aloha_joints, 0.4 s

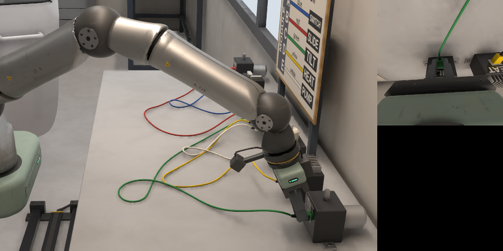R joints 28 53 4 62 6 47 -29, 721 -290 50, 34 -1 -94, 0 100 -1, 16. Torso joints 487. Base. Camera 411 -1258 643, 8 92 -39, 100 -8 3
[0.482, 0.926, 0.074, 1.078, 0.113, 0.821, -0.512, 0.14, 0.487, 0.000, 0.000, 0.000]

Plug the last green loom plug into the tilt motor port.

[0.488, 0.923, 0.079, 1.085, 0.118, 0.821, -0.516, 0.28, 0.487, 0.000, 0.000, 0.000]
